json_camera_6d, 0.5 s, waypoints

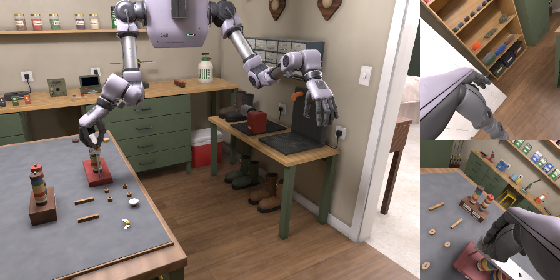R -414 16 1105, 1 93 35, -83 21 -51, 2, tips 15 36 123, 21 50 124, 5 56 125, -12 41 58, -27 39 52. L 381 -81 1129, 0 93 36, -22 -35 91, 96, tips 15 12 123, 26 -105 124, 5 -106 125, -16 -106 122, -40 -102 103. Base. Camera 584, 0 -93 -36
{"right": {"position": [-0.414, 0.016, 1.105], "rotation": [0.552, 0.288, -0.783, -0.834, 0.207, -0.512], "gripper": 0.002, "thumb": [0.015, 0.036, 0.123], "index": [0.021, 0.050, 0.124], "middle": [0.005, 0.056, 0.125], "ring": [-0.012, 0.041, 0.058], "little": [-0.027, 0.039, 0.052]}, "left": {"position": [0.381, -0.081, 1.129], "rotation": [-0.977, 0.078, -0.201, -0.215, -0.349, 0.912], "gripper": 0.096, "thumb": [0.015, 0.012, 0.123], "index": [0.026, -0.105, 0.124], "middle": [0.005, -0.106, 0.125], "ring": [-0.016, -0.106, 0.122], "little": [-0.040, -0.102, 0.103]}, "base": [0.000, 0.000, 0.000]}

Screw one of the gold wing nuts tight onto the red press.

{"right": {"position": [-0.415, 0.018, 1.106], "rotation": [0.212, 0.352, -0.912, -0.977, 0.079, -0.197], "gripper": 0.000, "thumb": [0.015, 0.040, 0.122], "index": [0.021, 0.051, 0.124], "middle": [0.005, 0.051, 0.123], "ring": [-0.012, 0.042, 0.058], "little": [-0.028, 0.039, 0.054]}, "left": {"position": [0.380, -0.081, 1.129], "rotation": [-0.977, 0.077, -0.201, -0.215, -0.350, 0.912], "gripper": 0.096, "thumb": [0.015, 0.012, 0.123], "index": [0.026, -0.105, 0.124], "middle": [0.005, -0.106, 0.125], "ring": [-0.016, -0.106, 0.122], "little": [-0.040, -0.102, 0.103]}, "base": [0.000, 0.000, 0.000]}
